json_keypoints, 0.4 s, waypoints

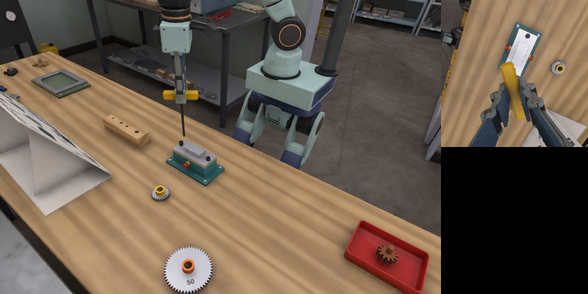R 502 -43 234, 0 0 -100, 78 63 0, 17. Base. Camera 964 439 596, -62 -47 -63, -62 78 3
{"arm": {"points": [502.0, -43.2, 354.3, 488.2, -54.5, 234.2, 516.6, -31.3, 234.3]}, "base": [0.0, 0.0, 0.000]}

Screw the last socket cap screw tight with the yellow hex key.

{"arm": {"points": [501.3, -56.8, 345.4, 500.6, -66.4, 225.3, 504.5, -46.4, 225.4]}, "base": [-0.5, 0.3, 0.000]}
